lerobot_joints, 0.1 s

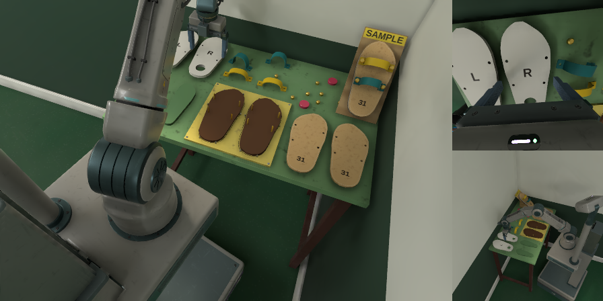R joints -19 49 5 78 -4 53 12, 630 230 46, 0 0 -100, 22 -98 -1, 108. Torso joints 479. Base. Camera -94 -294 700, 50 29 -82, 55 -84 3
{"j1.pos": -18.7, "j2.pos": 49.3, "j3.pos": 5.2, "j4.pos": 77.6, "j5.pos": -4.5, "j6.pos": 53.4, "j7.pos": 12.2, "grip.pos": 98, "t1.pos": 479.5, "forward.pos": 0.0, "left.pos": 0.0, "turn_left.pos": 0.0}

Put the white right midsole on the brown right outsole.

{"j1.pos": -18.6, "j2.pos": 49.5, "j3.pos": 5.2, "j4.pos": 77.7, "j5.pos": -4.5, "j6.pos": 53.2, "j7.pos": 12.2, "grip.pos": 98, "t1.pos": 479.4, "forward.pos": 0.0, "left.pos": 0.0, "turn_left.pos": 0.0}
